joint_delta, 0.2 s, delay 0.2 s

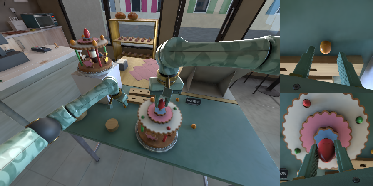R joints 116 28 -100 105 136 -102 104, 457 -91 223, 0 0 -100, -4 100 0, 29. L joints 65 20 -57 76 78 -95 41, 624 112 48, 30 -17 -94, 50 86 1, 42. Torso joints 294. Base. Head 0 41. Camera 168 0 537, 75 0 -66, 0 -100 0

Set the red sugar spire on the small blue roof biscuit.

R473501493507461521498497 B500500500
